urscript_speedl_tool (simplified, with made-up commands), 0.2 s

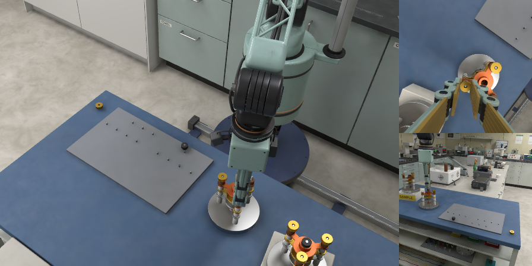R 138 926 671, 0 100 0, 15 0 99, 22. Base. Camera 1939, 3 73 69, 100 -4 0

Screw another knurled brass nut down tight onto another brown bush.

speedl(in_tool([0.000, -0.001, 0.000, 0.00, 0.00, 1.56]), a=5)
rq_move(255)
set_base([0.000, 0.000, 0.00])
